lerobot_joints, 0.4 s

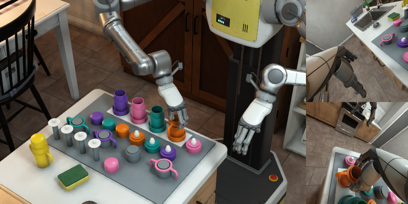R joints 77 43 -84 99 -104 39 -169, 543 31 100, 0 0 -100, 42 91 0, 58, tips 12 9 134, 26 84 136, 7 84 136, -11 47 60. L joints 28 76 -35 136 44 -75 65, 553 333 183, 0 0 -100, -100 -1 0, 104, tips 9 10 133, 25 -112 135, 7 -113 135, -11 -113 131. Torso joints 838. Base. Camera 1700 908 1366, -59 -51 -63, -63 77 -3
{"right_j1.pos": 77.0, "right_j2.pos": 42.9, "right_j3.pos": -84.0, "right_j4.pos": 99.3, "right_j5.pos": -103.6, "right_j6.pos": 38.8, "right_j7.pos": -168.7, "right_grip.pos": 56, "right_thumb_x.pos": 11.9, "right_thumb_y.pos": 9.5, "right_thumb_z.pos": 133.8, "right_index_x.pos": 26.0, "right_index_y.pos": 84.1, "right_index_z.pos": 135.8, "right_middle_x.pos": 6.9, "right_middle_y.pos": 84.1, "right_middle_z.pos": 135.7, "right_ring_x.pos": -10.7, "right_ring_y.pos": 47.0, "right_ring_z.pos": 60.0, "left_j1.pos": 28.4, "left_j2.pos": 75.9, "left_j3.pos": -34.8, "left_j4.pos": 136.2, "left_j5.pos": 43.9, "left_j6.pos": -75.4, "left_j7.pos": 65.3, "left_grip.pos": 100, "left_thumb_x.pos": 8.8, "left_thumb_y.pos": 9.9, "left_thumb_z.pos": 133.1, "left_index_x.pos": 24.9, "left_index_y.pos": -112.4, "left_index_z.pos": 134.9, "left_middle_x.pos": 6.5, "left_middle_y.pos": -112.6, "left_middle_z.pos": 135.3, "left_ring_x.pos": -11.3, "left_ring_y.pos": -113.2, "left_ring_z.pos": 131.3, "t1.pos": 837.8, "forward.pos": 0.0, "left.pos": 0.0, "turn_left.pos": 0.0}

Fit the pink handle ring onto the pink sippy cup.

{"right_j1.pos": 79.9, "right_j2.pos": 43.2, "right_j3.pos": -82.4, "right_j4.pos": 98.7, "right_j5.pos": -101.0, "right_j6.pos": 41.3, "right_j7.pos": -167.5, "right_grip.pos": 84, "right_thumb_x.pos": 10.2, "right_thumb_y.pos": -3.5, "right_thumb_z.pos": 134.0, "right_index_x.pos": 26.1, "right_index_y.pos": 102.4, "right_index_z.pos": 136.0, "right_middle_x.pos": 6.9, "right_middle_y.pos": 102.0, "right_middle_z.pos": 135.7, "right_ring_x.pos": -10.7, "right_ring_y.pos": 43.5, "right_ring_z.pos": 69.4, "left_j1.pos": 28.4, "left_j2.pos": 75.8, "left_j3.pos": -34.8, "left_j4.pos": 136.1, "left_j5.pos": 43.9, "left_j6.pos": -75.4, "left_j7.pos": 65.2, "left_grip.pos": 100, "left_thumb_x.pos": 8.8, "left_thumb_y.pos": 9.9, "left_thumb_z.pos": 133.1, "left_index_x.pos": 24.9, "left_index_y.pos": -112.5, "left_index_z.pos": 134.8, "left_middle_x.pos": 6.5, "left_middle_y.pos": -112.5, "left_middle_z.pos": 135.3, "left_ring_x.pos": -11.3, "left_ring_y.pos": -113.2, "left_ring_z.pos": 131.3, "t1.pos": 837.7, "forward.pos": 0.1, "left.pos": -0.1, "turn_left.pos": 0.0}
